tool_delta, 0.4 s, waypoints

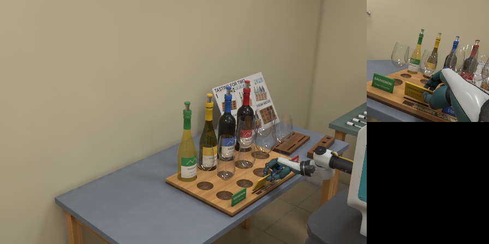R 345 913 1585, -70 71 2, -56 -57 60, 1, tips 16 43 122, 22 60 124, 4 59 123, -10 40 66, -22 39 59. Base. Camera 989, 0 39 92, 100 0 0

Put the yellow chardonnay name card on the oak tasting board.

R498499505500501499499t500506498i500497499m500498499r500500500l500500500 B500500500
